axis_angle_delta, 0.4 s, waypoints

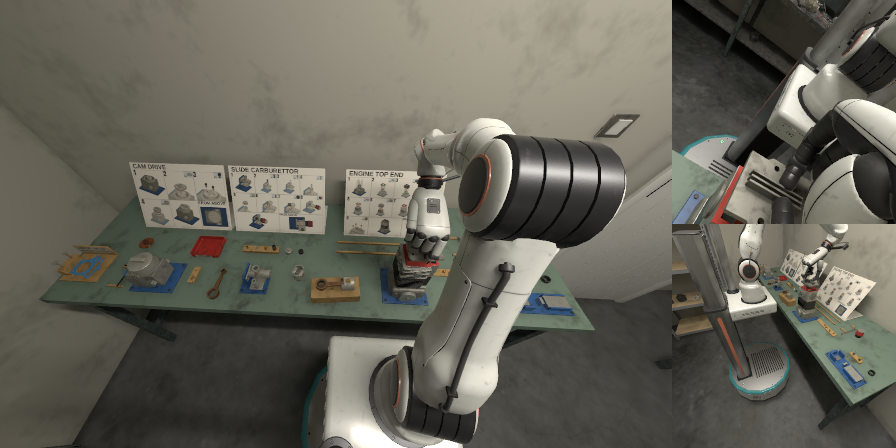R 421 -89 1060, -5 -1 -100, -100 3 5, 1, tips 24 50 154, 26 81 157, 9 64 88, -15 60 80, -31 59 72. Base. Head 3 49. Camera 19 160 1634, 65 3 -76, 5 -100 0

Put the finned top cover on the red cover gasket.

position: 0.1 0.0 -1.2; rotation: -0.07 0.09 -0.99 0.5; gripper: 0.0; thumb: 0.2 1.3 -0.6; index: 0.3 -1.3 -0.8; middle: 0.0 -0.1 0.0; ring: 0.0 0.0 0.0; little: 0.1 0.0 0.0
base: 0.0 0.0 0.0
